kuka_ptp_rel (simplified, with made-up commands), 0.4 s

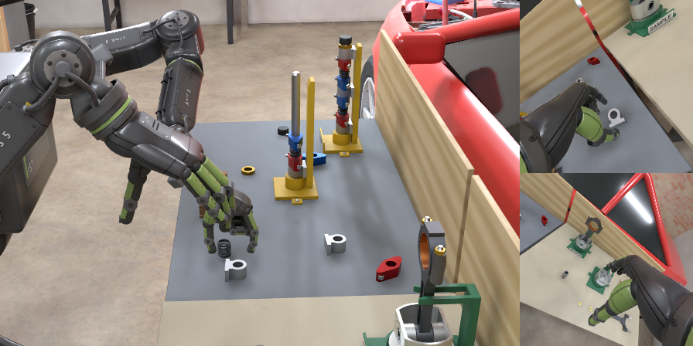R joints 126 81 -81 99 91 -98 18, 399 -447 379, 0 0 -100, 100 0 0, 96, tips 15 -12 123, 21 106 124, 4 106 125, -13 107 122, -28 104 102. L joints 102 13 -116 111 51 -65 115, 450 -41 66, -1 -14 -99, -100 3 0, 37, tips 15 -11 125, 15 -83 125, 6 -43 74, -10 -41 66, -22 -39 60. Torso joints 331. Base. Camera 490 -1196 816, 1 89 -46, 100 -2 -2

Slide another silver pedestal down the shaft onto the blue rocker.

L: PTP_REL {A1 -0.97, A2 -0.26, A3 -0.39, A4 -0.79, A5 -0.92, A6 0.33, A7 0.09}
L: GRIP(37.6)
